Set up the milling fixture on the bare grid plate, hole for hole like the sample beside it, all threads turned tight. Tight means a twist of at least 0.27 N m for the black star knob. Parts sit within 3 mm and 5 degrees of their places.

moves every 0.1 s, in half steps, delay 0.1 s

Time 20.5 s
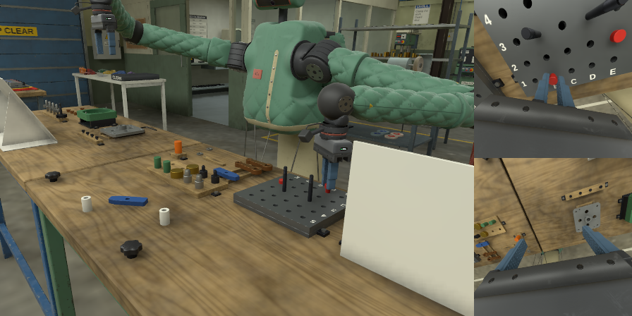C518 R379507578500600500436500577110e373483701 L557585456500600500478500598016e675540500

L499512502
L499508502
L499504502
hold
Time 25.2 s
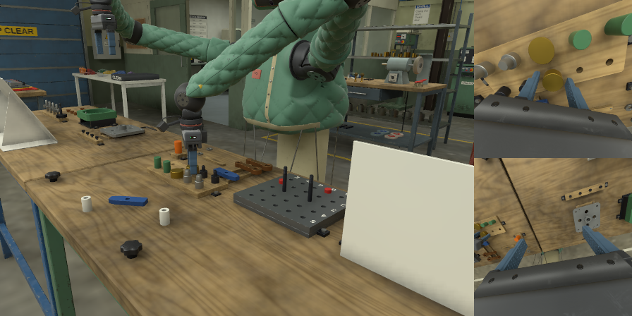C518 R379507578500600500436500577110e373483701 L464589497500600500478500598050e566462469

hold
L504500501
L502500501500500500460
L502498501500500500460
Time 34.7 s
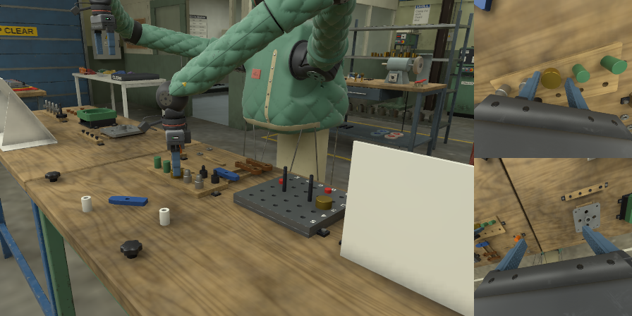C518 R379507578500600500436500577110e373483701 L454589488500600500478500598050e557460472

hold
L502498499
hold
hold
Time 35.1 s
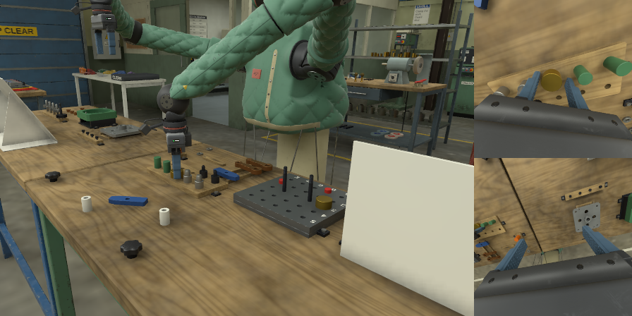C518 R379507579500600500436500577110e373483701 L454589488500600500478500598050e556460471

L502498501
hold
L503498497
L503496497500500500460
L503496497500500500460
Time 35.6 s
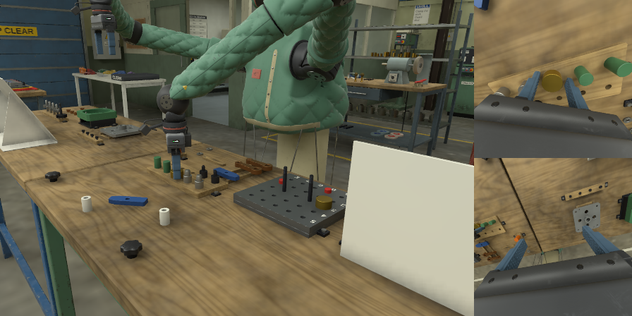C518 R379507579500600500436500577110e373483701 L454589487500600500478500598050e557460471

L502498501500500500460
L504498501500500500490
L502490501500500500490
L502478501500500500490e499508498
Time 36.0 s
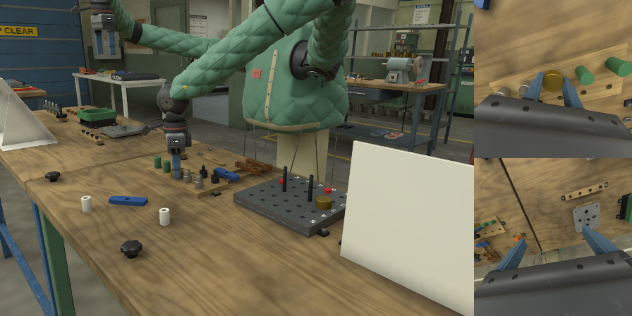C518 R379507579500600500436500577110e373483701 L454589487500600500478500598037e557460471

L507454498
L519430493
L538418482
L563430468
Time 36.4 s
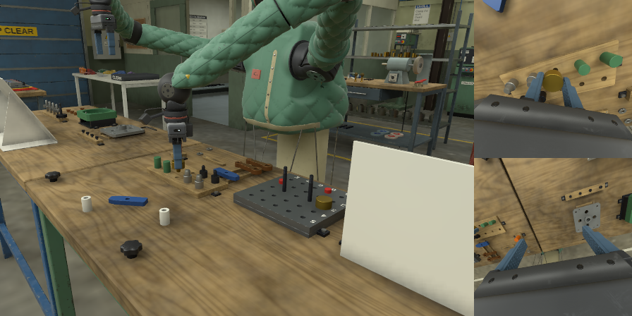C518 R379507578500600500436500577110e373483701 L457578486500600500478500598037e566456472

L584450453
L596472444
L601490443
L601500441
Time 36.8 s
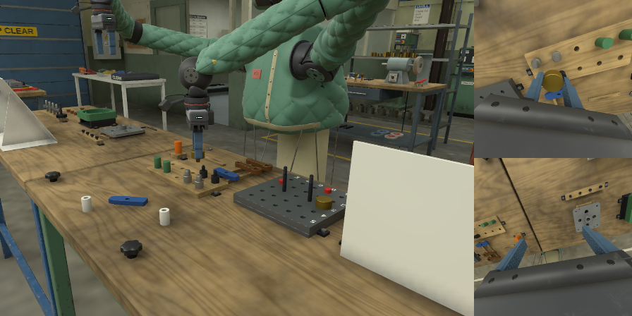C518 R379507578500600500436500577110e373483701 L476571476500600500478500598037e589456471

L603502443e598540490
L601502443
L602502445
L600502445
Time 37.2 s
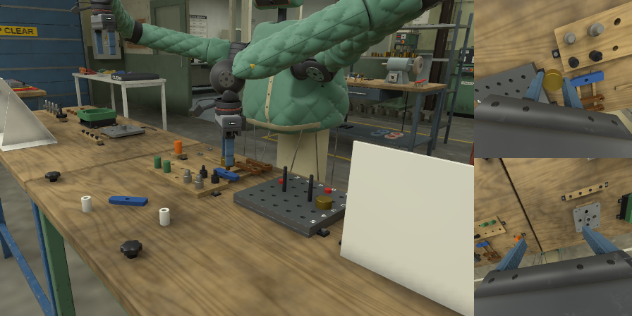C518 R379507578500600500436500577110e373483701 L496573464500600500478500598037e613465471

L603504443
L598506444
L586516453
L564532464e541546503
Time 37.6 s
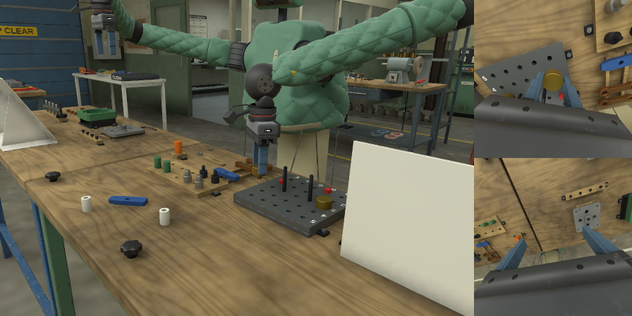C518 R379507578500600500436500577110e373483701 L516575453499600500478499598037e634476474

L536538481
L516532494
L504518501
hold
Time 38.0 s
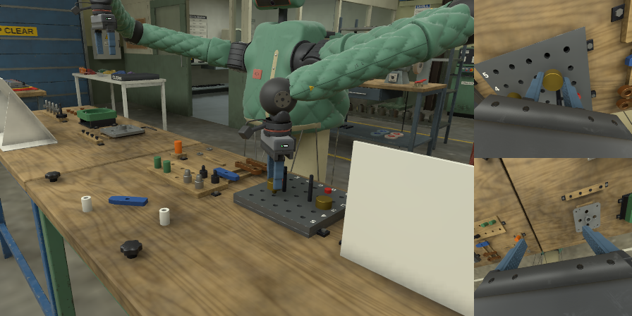C518 R379507578500600500436500577110e373483701 L521582451500600500478500598037e637481474

hold
L503494503
hold
hold
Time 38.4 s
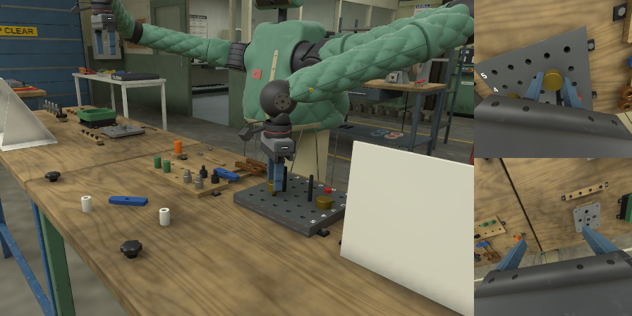C518 R379507578500600500436500577110e373483701 L521583451500600500478500598037e638481474

hold
L499494504
hold
hold
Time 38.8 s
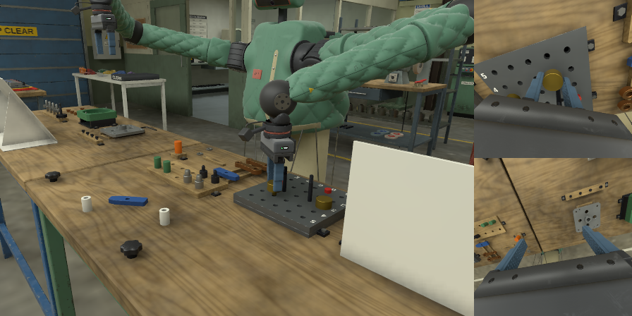C518 R379507578500600500436500577110e373483701 L521583451500600500478500598037e637481474

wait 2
L501496502
L499498502
L499502502
L501506502
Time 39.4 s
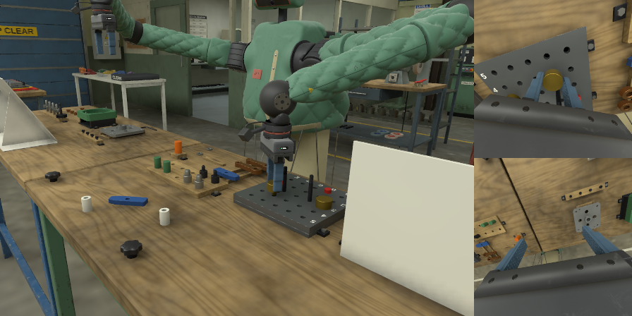C518 R379507578500600500436500577110e373483701 L521583451500600500478500598037e637481474

L501508502
L501510502
L501508502
L501508502
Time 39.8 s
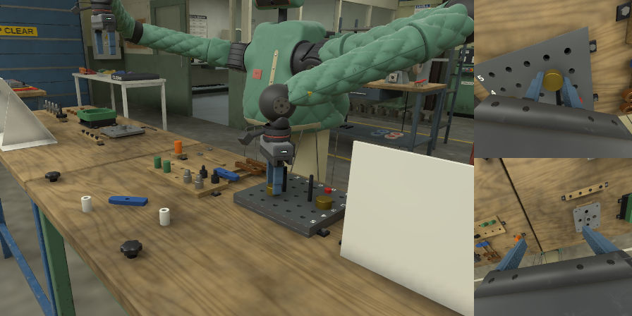C518 R379507578500600500436500577110e373483701 L521586451500600500478500598037e636481473

L501506504
hold
hold
L501496502
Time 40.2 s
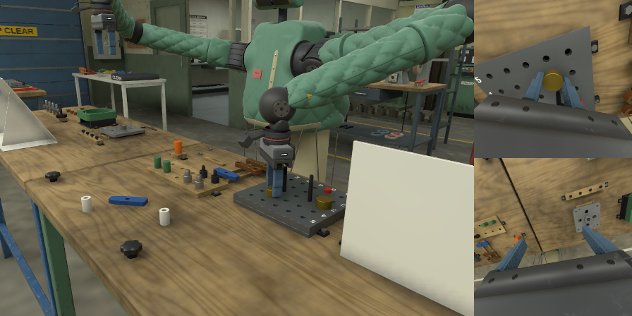C518 R379507578500600500436500577110e373483701 L521587451500600500478500598037e635481473

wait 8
L501496502500500500510
L501496502500500500507
hold
hold
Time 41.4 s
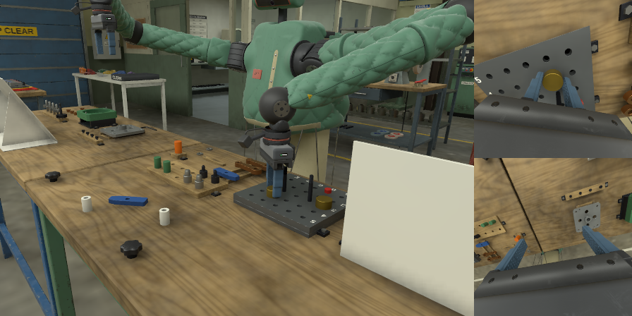C518 R379507578500600500436500577110e373483701 L521587451500600500478500598046e636481473

L501492504
L501480504
L496460505
L485432508
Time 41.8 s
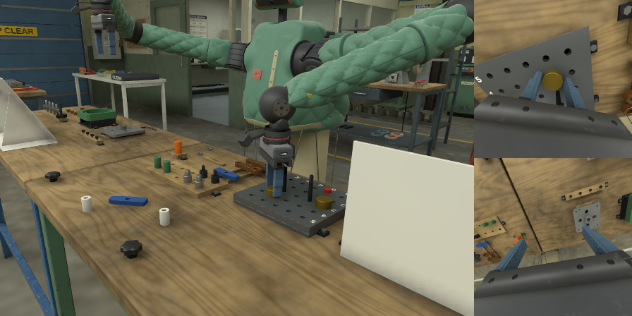C518 R379507578500600500436500577110e373483701 L521585451500600500478500598044e636481474

L464420517500500500492
L432428529
L406448538
L393472543
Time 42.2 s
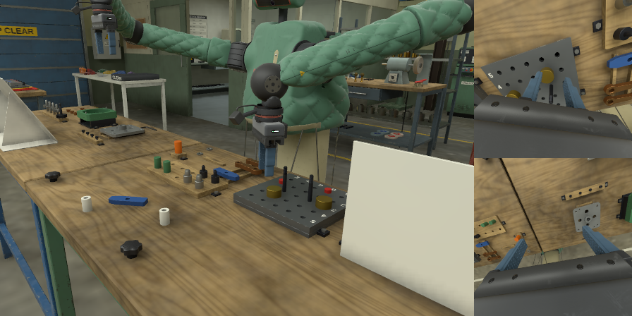C518 R379507578500600500436500577110e373483701 L511571454500600500478500598036e625469473

L390492544e364454483
L392506545
L397520544
L401538541
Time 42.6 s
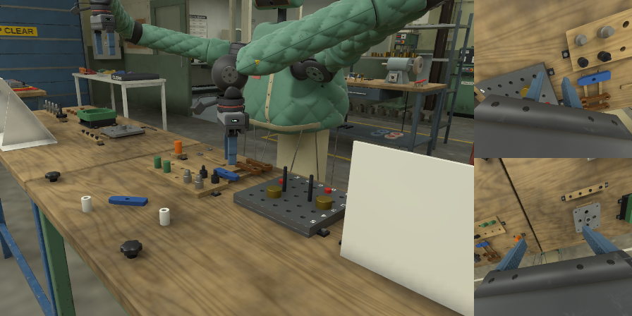C518 R379507578500600500436500577110e373483701 L488570462501600500478500598036e600460470

L418558535
L448572523
L474572511
L495554503
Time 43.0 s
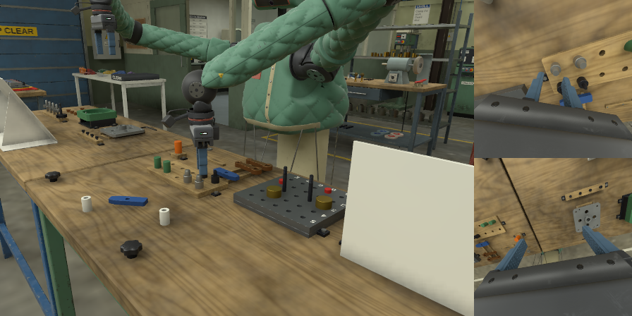C518 R379507578500600500436500577110e373483701 L473583468501600500478500598036e581462468

L502530501
L504512501
hold
hold
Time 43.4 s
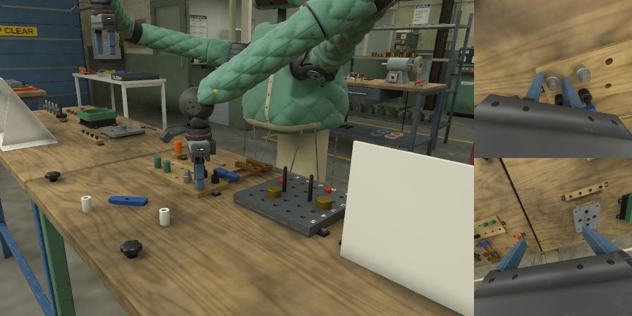C518 R379507578500600500436500577110e373483701 L472589468500600500478500598036e579464467

hold
hold
hold
L504496501
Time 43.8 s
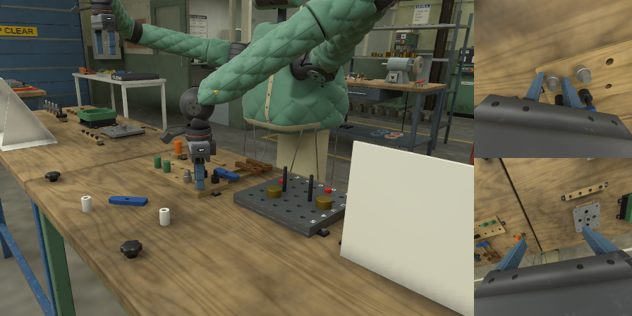C518 R379507578500600500436500577110e373483701 L472589468500600500478500598036e579464467

hold
hold
hold
L500498500500500500464
hold
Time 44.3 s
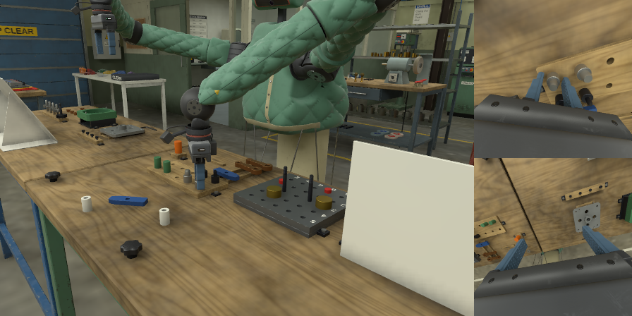C518 R379507578500600500436500577110e373483701 L473589468500600500478500598036e579464467

L501496502
hold
hold
hold
L501492502
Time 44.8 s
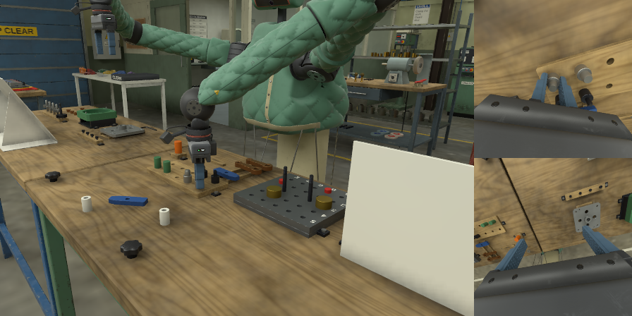C518 R379507578500600500436500577110e373483701 L473589468500600500478500598023e579464467

L501480502
L506460500
L516438496
L536428491
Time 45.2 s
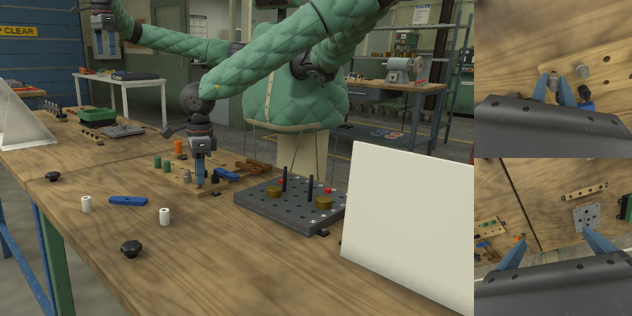C518 R379507578500600500436500577110e373483701 L474583467500600500478500598023e583461468

L563432482
L588446474
L600464468e601524501
L605474467
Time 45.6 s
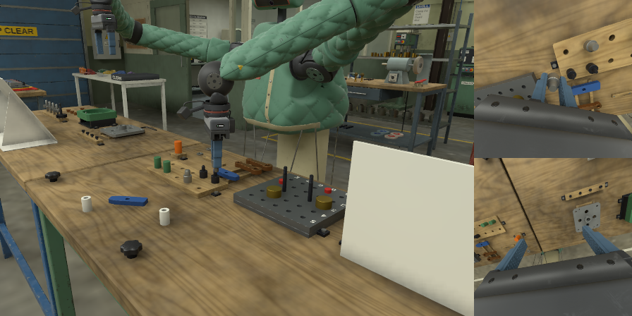C518 R379507579500600500436500577110e373483701 L489572463499600500479500598023e605461470

L605480465
L605480467
L607480467
L607478467
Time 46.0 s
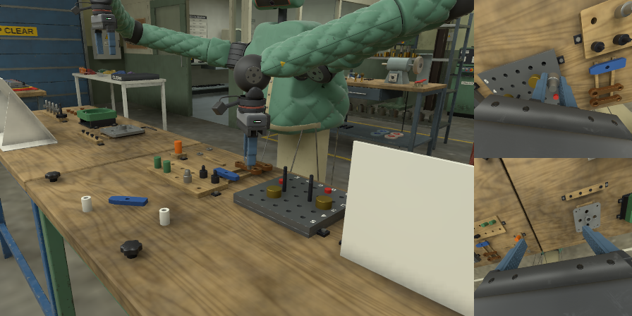C518 R379507578500600500436500577110e373483701 L511568456499600501479499598023e630471474

L609476466
L605478467e599596523
L595484470
L584488473
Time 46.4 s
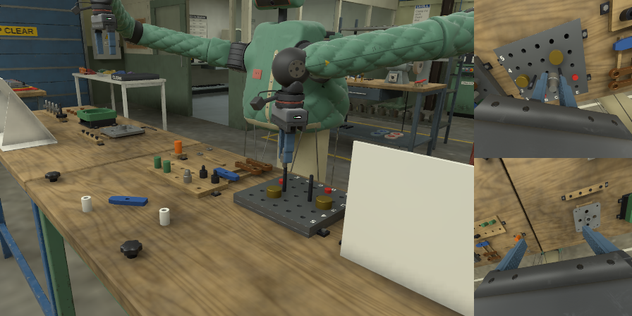C518 R379507578500600500436500577110e373483701 L532565450499600501479499598023e654494481

L579492476
L574500479
L574508481e537618531
L572524480e533574532
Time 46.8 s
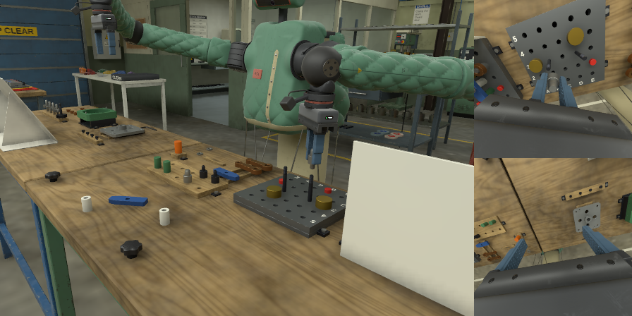C518 R379507578500600500436500577110e373483701 L547565445499600501478499598023e665526488

L565544483e531550531
L545562488e521536522
L522568496e511516511
L506556500498500499500e504496501
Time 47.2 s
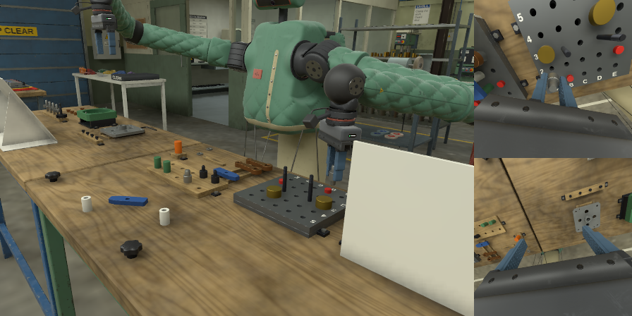C518 R379507578500600500436500577110e373483701 L556577442500600501478499598023e670537494

L504538501
L501518502
hold
hold
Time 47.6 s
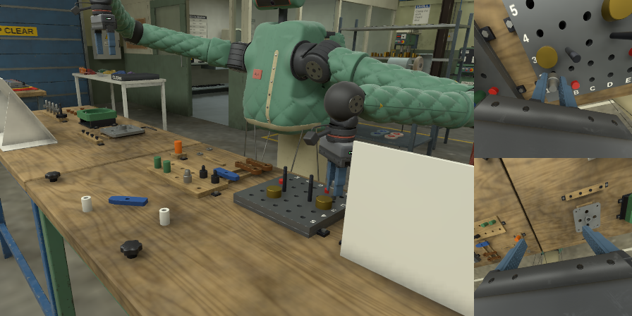C518 R379507578500600500436500577110e373483701 L556583442500600500478500598023e671538495

hold
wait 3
L499494504
hold
hold
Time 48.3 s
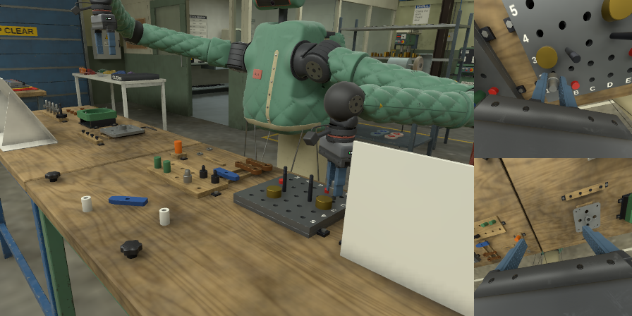C518 R379507578500600500436500577110e373483701 L556582442500600500478500598023e671538495

L501496504
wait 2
L501498502
L501502504
L501506504
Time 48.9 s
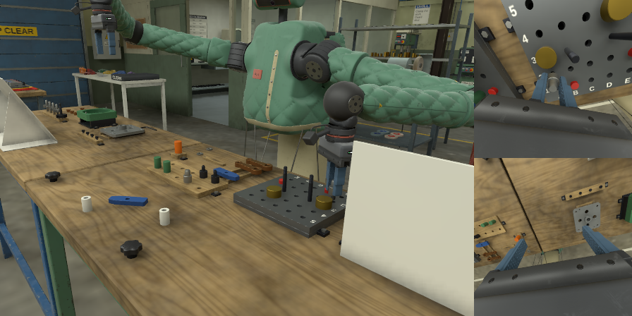C518 R379507578500600500436500577110e373483701 L556583442500600500478500598023e671538495

L501508504
L501508502
L501508504
L501512504
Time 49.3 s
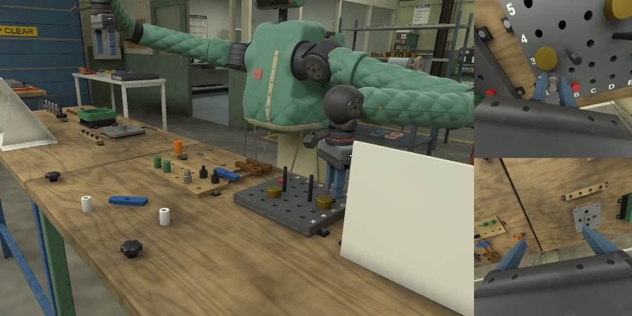C518 R379507578500600500436500577110e373483701 L556585442500600500478500598023e671538495

L501512504
L501506504
L501500504
hold
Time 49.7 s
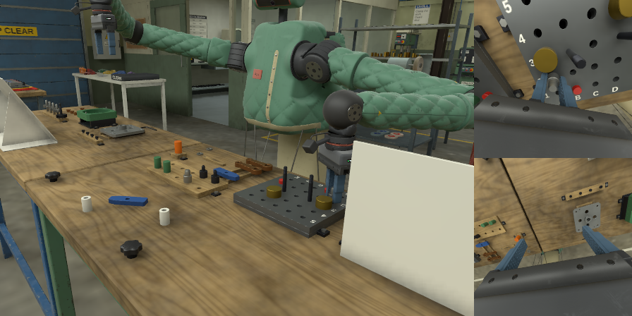C518 R379507578500600500436500577110e373483701 L556587442500600500478500598023e671539496

hold
hold
L501496504500500500510
L501496504500500500507
hold
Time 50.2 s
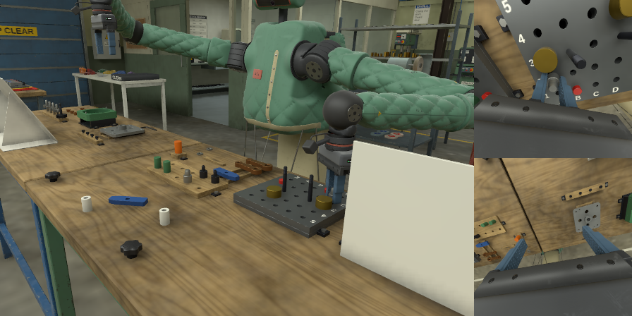C518 R379507578500600500436500577110e373483701 L556587442500600500478500598033e671539496

hold
L501490502
L499478502
L499458504
